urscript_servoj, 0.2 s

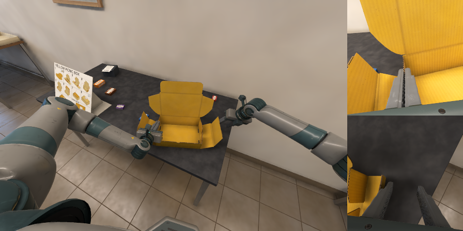R joints 64 33 -78 86 64 -60 45, 732 -133 69, 33 29 -90, 17 -95 -25, 55. L joints 67 45 -121 116 -22 -80 120, 637 259 67, 93 5 -37, 6 -100 1, 2. Torso joints 763. Base. Head 15 46. Camera 132 21 709, 67 18 -72, 26 -97 0
servoj([1.1173, 0.5845, -1.3602, 1.4968, 1.1214, -1.0464, 0.7848]) # right
rq_move(145) # right
servoj([1.1689, 0.7841, -2.1130, 2.0279, -0.3809, -1.3940, 2.0922]) # left
rq_move(251) # left
set_torso([0.763])
set_base([0.000, 0.000, 0.0000])
set_head([0.2626, 0.8028])

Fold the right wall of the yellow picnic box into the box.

servoj([1.0909, 0.5638, -1.3098, 1.5017, 1.1963, -0.9902, 0.7808]) # right
rq_move(118) # right
servoj([1.1697, 0.7822, -2.1177, 2.0196, -0.3692, -1.3713, 2.0903]) # left
rq_move(255) # left
set_base([0.000, 0.000, 0.0001])
set_head([0.2603, 0.8027])
